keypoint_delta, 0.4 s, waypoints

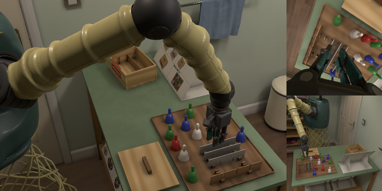R 239 964 941, 0 100 0, -49 0 87, 24. Base. Camera 1125, -2 62 78, 100 4 0

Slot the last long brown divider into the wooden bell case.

R535525425493499495507499501 B500500500
